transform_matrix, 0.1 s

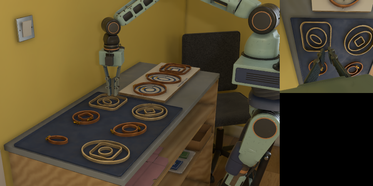R 593 213 87, 0 0 -100, -96 -28 0, 14. Base. Camera -182 1519 693, 41 -83 -38, -90 -44 0
matrix: 0.275 -0.961 0.000 0.593 -0.961 -0.275 0.002 0.213 -0.002 -0.001 -1.000 0.087; gripper: 0.014
base: 0.000 0.000 0.000

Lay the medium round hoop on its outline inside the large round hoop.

matrix: 0.382 -0.924 0.009 0.595 -0.924 -0.382 0.004 0.268 0.000 -0.009 -1.000 0.085
